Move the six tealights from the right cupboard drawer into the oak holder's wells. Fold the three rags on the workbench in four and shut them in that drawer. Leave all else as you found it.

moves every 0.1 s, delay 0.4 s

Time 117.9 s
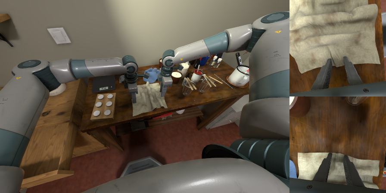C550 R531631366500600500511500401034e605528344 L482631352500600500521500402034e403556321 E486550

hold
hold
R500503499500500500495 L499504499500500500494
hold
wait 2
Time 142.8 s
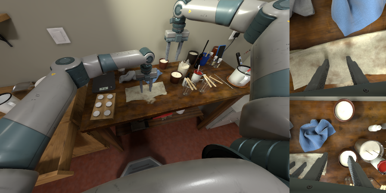C550 R546590409500600500599500511060e601521343 L502631372501600500598499519051e430556327 E486550

hold
hold
L499502498500500500496
hold
hold
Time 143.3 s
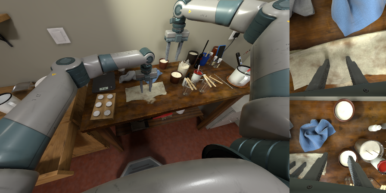C550 R546590409500600500599500511060e601521344 L502631372500600500598500519048e430556327 E486550

hold
L499502498500500500495
hold
hold
hold
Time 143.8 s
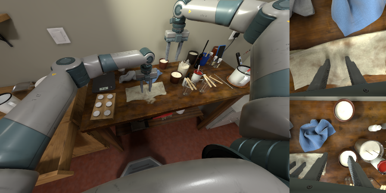C550 R546590409500600500599500511060e601521343 L502631372500600500598500519044e430556327 E486550

L499502499500500499496
hold
hold
L499502498500500500500
L499502498500500500495
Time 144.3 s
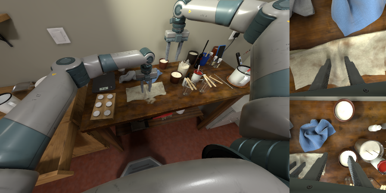C550 R546590409500600500599500511060e601521344 L502631372500600500598500519036e430556327 E486550

hold
hold
hold
L499502499500500500495
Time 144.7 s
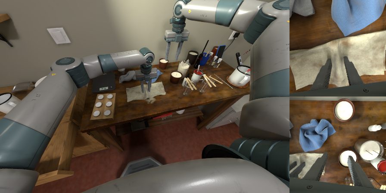C550 R546590409500600500599500511060e601521344 L502631372501600500598499519031e430557327 E486550

hold
hold
hold
L499502499500500500496
hold
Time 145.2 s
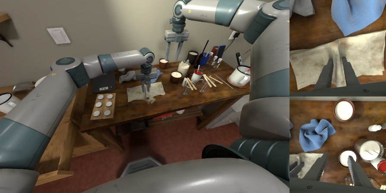C550 R546590409500600500599500511060e601521344 L502631372500600500598500519026e430556327 E486550

hold
hold
L499502498500500500495
hold
hold
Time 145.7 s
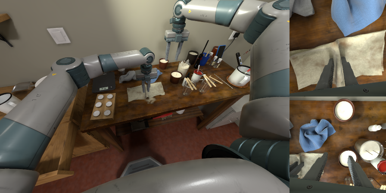C550 R546590409500600500599500511060e601521344 L502631372500600500598500519023e430556327 E486550

hold
L499502498500500500495
hold
hold
hold
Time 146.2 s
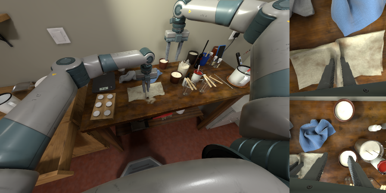C550 R546590409500600500599500511060e601521343 L502631372500600500598500519018e430556327 E486550

L499502498500500499493
L499502498500500499493
hold
hold
hold
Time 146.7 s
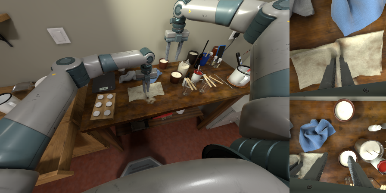C550 R546590409500600500599500511060e601521343 L502631372500600500598500519007e430556327 E486550

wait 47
L499495499
L499487498
L499479498
Re497502502 L500472497e502482501
L500466497
L500460496
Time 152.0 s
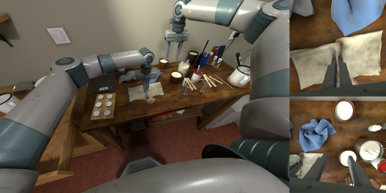C550 R546590409500600500599500511060e601521343 L502631372501600500598499519007e429556327 E486550

L500455495
L500452494
L500451493
L499453491
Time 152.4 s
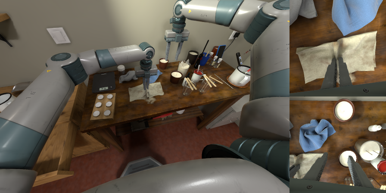C550 R546589409500600500599500511060e601521343 L502623371501600500598499519007e429551327 E486550

L495458488
L492463484e493477497
L489467481
L488469479
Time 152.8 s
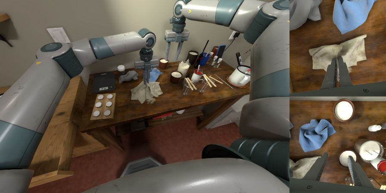C550 R546590409500600500599500511060e601521343 L503607370501600500598499519007e428543326 E486550

L487471478
L488473479
L491481485
hold
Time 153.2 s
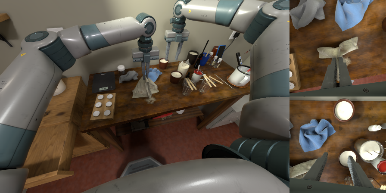C550 R546590409500600500599500511060e601521343 L501594366501600500598499519007e425534325 E486550

hold
hold
hold
hold
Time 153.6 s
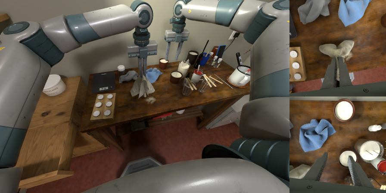C550 R546590409500600500599500511060e601521343 L497585360501600501598499519007e420529323 E486550

hold
hold
hold
hold
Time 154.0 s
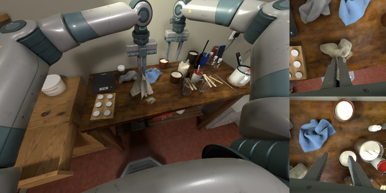C550 R546590409500600500599500511060e601521343 L497585359501600500598499519007e420529323 E486550

hold
hold
hold
hold
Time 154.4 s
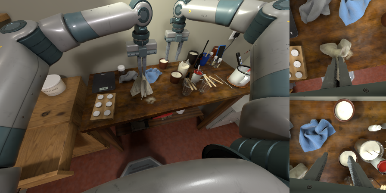C550 R546590409500600500599500511060e601521343 L497585359501600500598499519007e420529323 E486550

hold
hold
hold
hold
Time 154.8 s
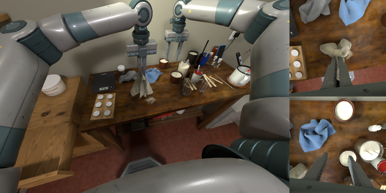C550 R546590409500600500599500511060e601521343 L497585359501600500598499519007e420529323 E486550

hold
hold
hold
hold
